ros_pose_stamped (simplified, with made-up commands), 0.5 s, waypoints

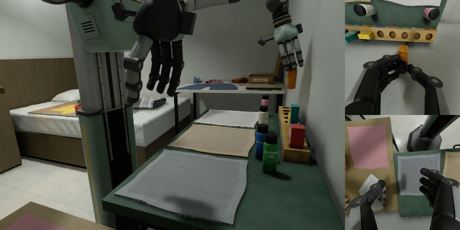R 420 -264 1071, -25 -7 -97, -26 97 0, 78, tips 0 -49 145, 23 47 147, 0 47 147, -23 47 147. L 526 388 1075, 29 4 -96, -22 98 -2, 22, tips 0 17 144, 23 -13 145, 0 -22 147, -23 -14 145. Base. Camera 696 -539 1121, -61 75 -25, 78 62 -5
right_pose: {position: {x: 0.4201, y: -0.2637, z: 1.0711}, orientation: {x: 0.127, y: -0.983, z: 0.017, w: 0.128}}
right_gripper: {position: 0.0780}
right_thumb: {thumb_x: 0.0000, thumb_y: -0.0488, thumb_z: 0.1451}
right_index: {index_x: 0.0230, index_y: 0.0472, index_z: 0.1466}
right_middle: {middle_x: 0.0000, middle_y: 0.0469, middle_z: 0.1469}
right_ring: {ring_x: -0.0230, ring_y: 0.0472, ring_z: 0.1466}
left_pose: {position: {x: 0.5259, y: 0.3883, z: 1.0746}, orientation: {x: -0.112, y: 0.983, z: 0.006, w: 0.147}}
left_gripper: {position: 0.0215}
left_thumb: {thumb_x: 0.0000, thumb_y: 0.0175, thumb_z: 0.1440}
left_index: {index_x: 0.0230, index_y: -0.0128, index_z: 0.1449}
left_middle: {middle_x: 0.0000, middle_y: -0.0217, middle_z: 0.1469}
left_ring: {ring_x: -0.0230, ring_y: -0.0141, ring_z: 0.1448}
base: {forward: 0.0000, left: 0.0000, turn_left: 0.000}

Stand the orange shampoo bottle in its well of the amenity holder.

right_pose: {position: {x: 0.4201, y: -0.2636, z: 1.0712}, orientation: {x: 0.127, y: -0.983, z: 0.018, w: 0.128}}
right_gripper: {position: 0.0792}
right_thumb: {thumb_x: 0.0000, thumb_y: -0.0497, thumb_z: 0.1450}
right_index: {index_x: 0.0230, index_y: 0.0472, index_z: 0.1465}
right_middle: {middle_x: 0.0000, middle_y: 0.0473, middle_z: 0.1469}
right_ring: {ring_x: -0.0230, ring_y: 0.0472, ring_z: 0.1465}
left_pose: {position: {x: 0.5040, y: 0.4639, z: 1.0738}, orientation: {x: -0.124, y: 0.981, z: 0.009, w: 0.148}}
left_gripper: {position: 0.0067}
left_thumb: {thumb_x: 0.0000, thumb_y: 0.0122, thumb_z: 0.1421}
left_index: {index_x: 0.0230, index_y: -0.0132, index_z: 0.1451}
left_middle: {middle_x: 0.0000, middle_y: -0.0107, middle_z: 0.1429}
left_ring: {ring_x: -0.0230, ring_y: -0.0131, ring_z: 0.1448}
